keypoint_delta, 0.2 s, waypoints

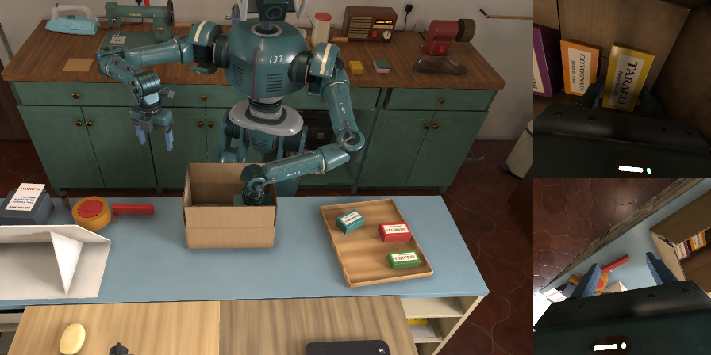R -290 816 976, 0 100 0, 96 0 -28, 80. L 12 1016 831, 0 100 -1, 100 0 8, 60. Base. Camera 1056, 4 69 72, 100 -6 0

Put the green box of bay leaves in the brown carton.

R500500500 L500488500500500500500500500
